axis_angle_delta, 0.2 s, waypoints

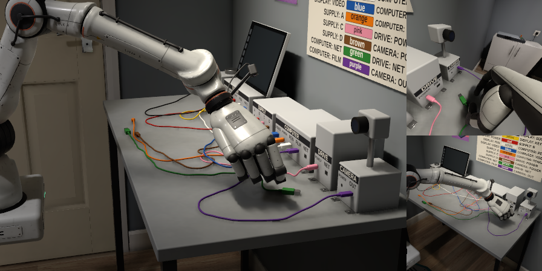R 702 -369 839, 41 5 -91, 10 -100 -1, 10, tips 24 44 155, 25 89 157, 9 62 105, -14 58 93, -30 55 84. Base. Camera 268 -1483 1327, 23 92 -31, 97 -24 -1

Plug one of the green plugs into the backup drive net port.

position: 0.4 0.1 0.9; rotation: -0.13 0.01 -0.99 5.5; gripper: 1.0; thumb: 0.0 -0.1 0.0; index: 0.0 0.0 0.0; middle: 0.0 0.0 0.0; ring: 0.0 0.0 0.0; little: 0.0 0.0 0.0
base: -0.1 0.0 0.0
